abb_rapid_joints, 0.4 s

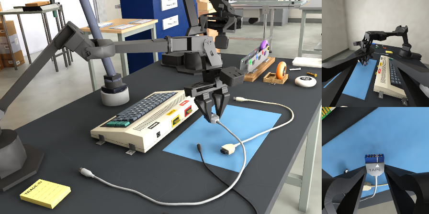R joints 53 50 45 -10 82 74, 433 -30 49, 17 -7 -98, 33 94 -1, 30. L joints 22 -21 144 106 55 57, 298 201 236, 26 -96 -13, -96 -27 5, 66. Camera 835 -722 442, -60 69 -41, 78 62 -8
T_ROB_R: MoveAbsJ [53.3,49.5,45.4,-10.3,82.5,73.5], vmax, fine, tool0;
T_ROB_R: g_MoveTo 30.2;
T_ROB_L: MoveAbsJ [21.8,-20.9,144.4,105.9,55.4,56.9], vmax, fine, tool0;
T_ROB_L: g_MoveTo 66.0;

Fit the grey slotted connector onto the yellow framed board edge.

T_ROB_R: MoveAbsJ [53.1,38.0,65.5,-8.4,71.6,57.2], vmax, fine, tool0;
T_ROB_R: g_MoveTo 19.5;
